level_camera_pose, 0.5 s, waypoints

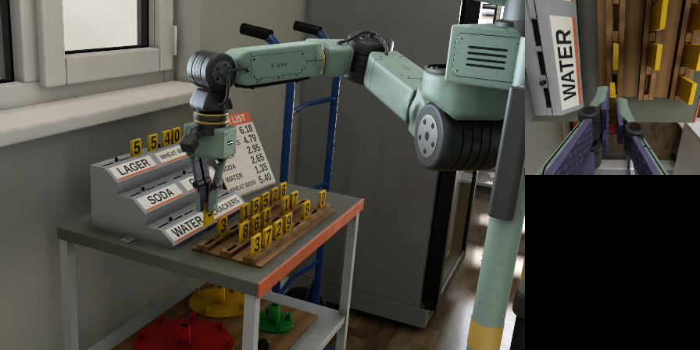R -82 387 1111, 0 100 0, 89 0 -46, 5. Base. Camera 485, 1 28 96, 100 -5 0
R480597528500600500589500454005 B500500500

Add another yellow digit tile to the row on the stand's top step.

R447574553500600500589500454000
